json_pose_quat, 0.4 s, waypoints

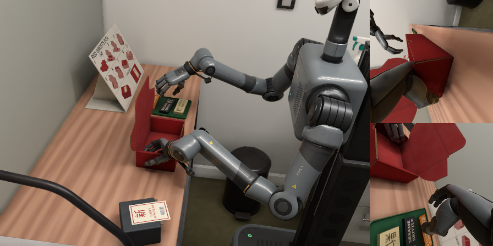R 611 -259 113, 36 -18 -91, 76 63 17, 53, tips 17 12 123, 27 81 125, 6 82 124, -16 81 121. L 612 112 38, 77 5 -63, 0 100 9, 24, tips 17 -26 124, 25 -67 124, 6 -67 125, -14 -67 121. Base. Camera 389 1146 931, 8 -82 -56, -99 -14 6
{"right": {"position": [0.611, -0.259, 0.113], "rotation": [0.208, 0.431, 0.878, -0.003], "gripper": 0.053, "thumb": [0.017, 0.012, 0.123], "index": [0.027, 0.081, 0.125], "middle": [0.006, 0.082, 0.124], "ring": [-0.016, 0.081, 0.121]}, "left": {"position": [0.612, 0.112, 0.038], "rotation": [0.427, 0.020, 0.903, 0.039], "gripper": 0.024, "thumb": [0.017, -0.026, 0.124], "index": [0.025, -0.067, 0.124], "middle": [0.006, -0.067, 0.125], "ring": [-0.014, -0.067, 0.121]}, "base": [0.000, 0.000, 0.000]}

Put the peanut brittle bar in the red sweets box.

{"right": {"position": [0.679, -0.318, 0.097], "rotation": [0.091, 0.603, 0.793, -0.003], "ring": [-0.016, 0.082, 0.121]}, "left": {"thumb": [0.017, -0.026, 0.123], "middle": [0.006, -0.066, 0.124]}}
